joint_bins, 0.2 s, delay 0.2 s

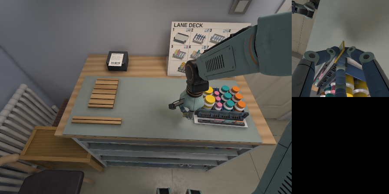R joints -9 12 122 -8 41 17, 368 45 955, -4 -7 -100, 100 -3 -4, 0, tips 0 -10 147, 6 4 146, -5 4 146. Torso joints 272. Base. Head 3 54. Camera 46 214 1512, 59 3 -81, 5 -100 0

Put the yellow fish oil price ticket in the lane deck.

146 132 128 130 122 110 0 128 128 128 128 128 128 128 128 128 128 128 128 128 128 128
